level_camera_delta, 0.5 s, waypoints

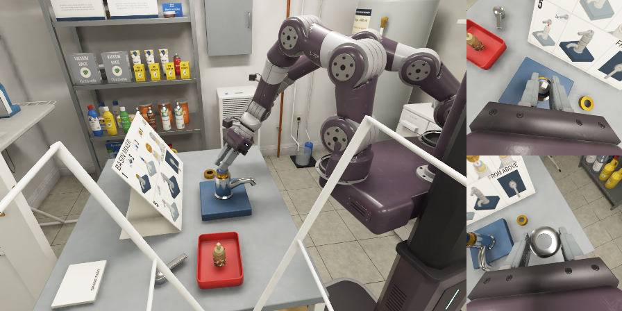R 44 415 1027, -65 75 9, 14 0 99, 54. L -53 483 768, -59 75 -30, -45 0 89, 23. Base. Camera 643, -1 50 86, 100 3 0

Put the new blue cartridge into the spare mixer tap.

R500500500500500500490 L501496501500500500539 B500500500
